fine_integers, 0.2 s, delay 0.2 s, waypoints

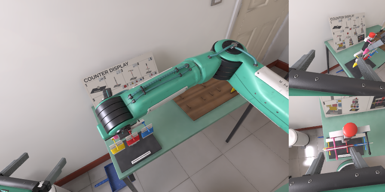R 510 178 1037, 40 4 -92, 11 -99 1, 66. L 480 410 1100, 79 -46 -40, -53 -84 -9, 110. Base. Camera 196 164 1515, 64 -21 -74, -42 -90 -11
50991,17772,103699,-30571,-1665,-6403,6618,47953,41015,110002,23357,-7566,15656,11000,0,0,0

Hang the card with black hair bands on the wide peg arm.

50039,7040,106719,-30428,-1603,-6431,6618,47943,40979,110026,23366,-7578,15657,11000,-76,1,0
